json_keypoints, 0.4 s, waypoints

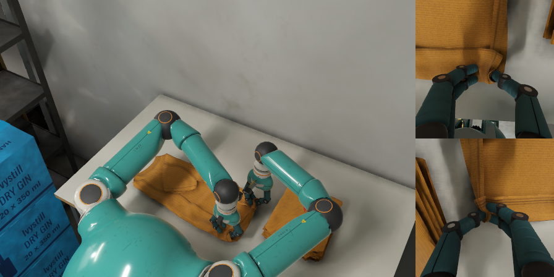R 513 -56 28, -9 9 -99, -1 100 9, 0, tips 0 -5 145, 12 10 147, -12 12 145. L 354 -48 34, 9 8 -99, 0 -100 -8, 23, tips 0 21 146, 12 -20 147, -12 -20 147. Camera -362 -589 1327, 55 46 -70, 60 -80 -5
{"right": {"points": [523.4, -66.4, 147.4, 512.9, -66.1, 27.4, 512.7, -46.2, 29.1], "thumb": [0.0, -5.5, 144.7], "index": [11.5, 9.6, 147.2], "middle": [-11.5, 12.4, 145.3]}, "left": {"points": [343.7, -58.0, 153.6, 354.1, -69.8, 32.7, 354.1, -26.5, 36.3], "thumb": [0.0, 21.1, 145.6], "index": [11.5, -19.5, 146.6], "middle": [-11.5, -19.6, 146.8]}}

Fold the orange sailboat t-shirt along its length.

{"right": {"points": [523.5, -66.3, 147.3, 512.9, -66.1, 27.4, 512.7, -46.2, 29.1], "thumb": [0.0, 21.9, 126.9], "index": [11.5, -16.0, 133.6], "middle": [-11.5, -8.0, 135.6]}, "left": {"points": [342.7, -57.9, 172.7, 353.5, -68.8, 51.7, 353.4, -25.3, 55.6], "thumb": [0.0, 21.2, 145.9], "index": [11.5, -19.6, 146.7], "middle": [-11.5, -19.7, 146.8]}}
